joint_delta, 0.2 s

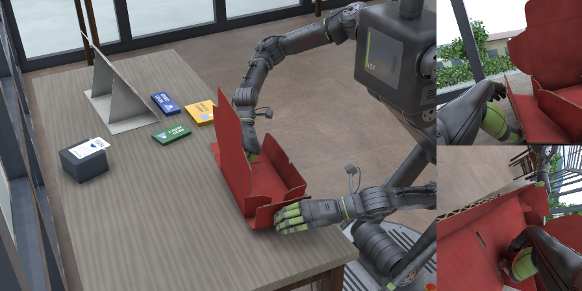R joints 58 41 -76 94 76 -41 -59, 524 -93 19, 49 1 -87, -9 100 -4, 0, tips 19 31 121, 21 45 124, 5 38 121, -12 47 122, -28 88 110. L joints -1 20 4 105 57 -39 -9, 515 221 42, 44 -51 -74, -86 -2 -50, 81, tips 18 2 124, 21 -95 126, 4 -94 125, -13 -95 121, -27 -94 107. Torso joints 389. Base. Camera 1036 1166 975, -28 -80 -54, -93 37 -7

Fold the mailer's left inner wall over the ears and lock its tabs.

R488494494483513507478500t499525490i497483491m500499500r500501500l500501500 L480478496524481540485498t498499500i500502500m500499500r500500500l500499500 B500500500
